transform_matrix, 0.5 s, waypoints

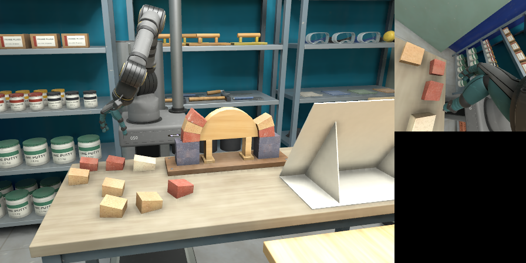R 353 -97 134, -14 10 -99, -61 -79 1, 70, tips 13 -2 105, 18 80 106, 3 81 105. Base. Camera 1329 -2 423, -94 17 -30, 18 98 -1
matrix: 0.780 -0.610 -0.140 0.353 -0.602 -0.792 0.098 -0.097 -0.171 0.009 -0.985 0.134; gripper: 0.070; thumb: 0.013 -0.002 0.105; index: 0.018 0.080 0.106; middle: 0.003 0.081 0.105
base: 0.000 0.000 0.000

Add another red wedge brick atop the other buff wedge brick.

matrix: 0.111 -0.994 -0.024 0.339 -0.973 -0.113 0.203 -0.181 -0.205 0.001 -0.979 0.085; thumb: 0.012 -0.002 0.105; index: 0.018 0.081 0.106
